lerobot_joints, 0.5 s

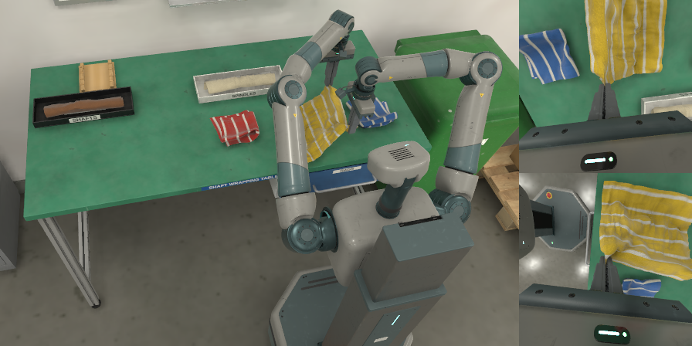R joints 138 22 -102 111 -46 83 -9, 429 -44 980, 0 0 -100, 100 0 0, 2. L joints 121 -1 -102 53 -58 99 -128, 669 -42 981, 0 0 -100, 0 100 0, 2. Torso joints 443. Base. Camera -574 588 2195, 58 -18 -80, -24 -97 5
{"right_j1.pos": 137.9, "right_j2.pos": 22.4, "right_j3.pos": -101.8, "right_j4.pos": 111.1, "right_j5.pos": -46.5, "right_j6.pos": 83.2, "right_j7.pos": -8.6, "right_grip.pos": 2, "left_j1.pos": 120.7, "left_j2.pos": -0.6, "left_j3.pos": -102.2, "left_j4.pos": 52.5, "left_j5.pos": -58.3, "left_j6.pos": 99.1, "left_j7.pos": -127.5, "left_grip.pos": 2, "t1.pos": 443.4, "forward.pos": 0.0, "left.pos": 0.0, "turn_left.pos": 0.0}

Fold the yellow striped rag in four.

{"right_j1.pos": 137.9, "right_j2.pos": 22.2, "right_j3.pos": -101.7, "right_j4.pos": 111.0, "right_j5.pos": -46.4, "right_j6.pos": 83.2, "right_j7.pos": -8.6, "right_grip.pos": 0, "left_j1.pos": 120.5, "left_j2.pos": -0.9, "left_j3.pos": -102.3, "left_j4.pos": 51.7, "left_j5.pos": -58.4, "left_j6.pos": 99.3, "left_j7.pos": -128.0, "left_grip.pos": 0, "t1.pos": 443.4, "forward.pos": 0.0, "left.pos": -0.1, "turn_left.pos": 0.0}
